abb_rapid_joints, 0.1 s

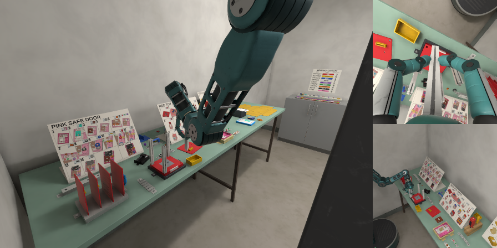R joints 13 23 93 -39 -100 -120, 492 -165 212, 0 0 -100, -7 100 0, 12, tips 0 -16 151, 13 8 151, -10 6 152. Torso joints 822. Base. Camera -96 319 559, 72 -60 -35, -63 -77 1
MoveAbsJ [13.1,23.4,93.2,-38.5,-100.0,-119.7], vmax, fine, tool0;
g_MoveTo 12.2;
Set_thumb [0.0,-16.1,151.2];
Set_index [13.3,7.7,150.8];
Set_middle [-10.2,5.9,151.7];
Set_torso [822.1];
Set_base [0.0,0.0,0.0];

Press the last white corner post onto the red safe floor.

MoveAbsJ [13.1,23.5,92.6,-38.6,-99.8,-119.3], vmax, fine, tool0;
g_MoveTo 0.0;
Set_thumb [1.0,-3.3,144.7];
Set_index [3.2,-6.4,142.4];
Set_middle [-4.2,-2.1,146.7];
Set_base [0.2,0.0,0.0];
